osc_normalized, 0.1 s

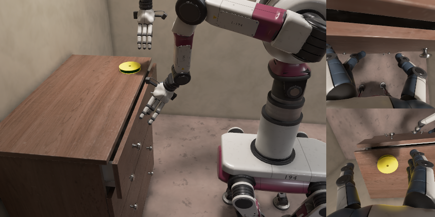R 638 -218 300, 0 -1 -100, 1 100 -1, 126, tips 0 -76 145, 23 74 147, 0 74 147, -23 74 147. L 594 9 79, 59 -16 -79, -9 -99 14, 71, tips 0 45 145, 23 -104 128, 0 -44 147, -23 -102 129. Camera 380 1049 755, 13 -83 -55, -99 -14 -2

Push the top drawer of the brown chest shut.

[0.000, 0.000, 0.000, 0.000, 0.000, 0.000, -1.00, 0.000, 0.000, 0.000, 0.000, 0.000, 0.000, 0.000, 0.000, 0.000, 0.000, 0.000, 0.000, 0.005, -0.002, 0.000, 0.000, 0.000, 0.000, -0.14, 0.000, 0.000, 0.000, 0.000, 0.000, 0.000, 0.000, 0.000, 0.000, 0.000, 0.000, 0.000]
